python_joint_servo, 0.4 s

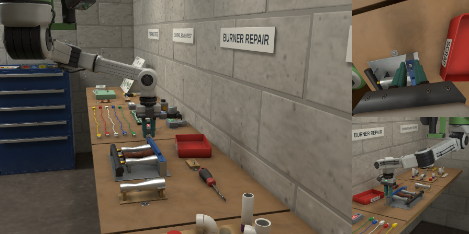R joints -81 80 104 94 -79 -77 76, 722 240 76, 0 0 -100, 100 -3 0, 23. Torso joints 475. Base. Camera 476 -1125 481, 25 94 -23, 97 -25 1
arm.servo_j([-1.414, 1.400, 1.822, 1.645, -1.379, -1.337, 1.323])
arm.gripper.move(0.023)
torso.move(0.475)
base.move(0.000, 0.000, 0.000)

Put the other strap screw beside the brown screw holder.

arm.servo_j([-1.412, 1.393, 1.826, 1.639, -1.373, -1.333, 1.325])
arm.gripper.move(0.000)
